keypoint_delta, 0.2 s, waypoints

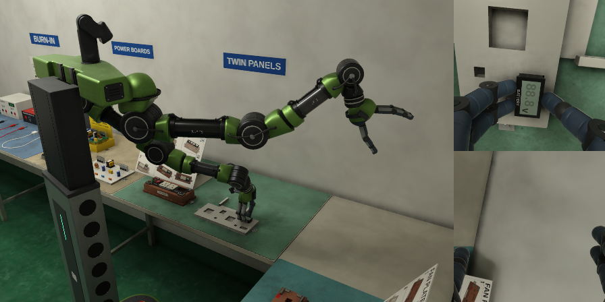R 498 464 1159, 81 58 -11, 58 -81 -8, 126, tips 0 -75 146, 12 73 146, -12 74 147. L 63 977 1483, -2 100 -3, 57 4 82, 26, tips 0 22 146, 12 -22 147, -12 -22 147. Base. Camera 1831, -1 41 91, 100 2 0

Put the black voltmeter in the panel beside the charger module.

R500500500i500500500m500500500 L500500500491499485510500513t500486494i500510496m500511496 B500500500
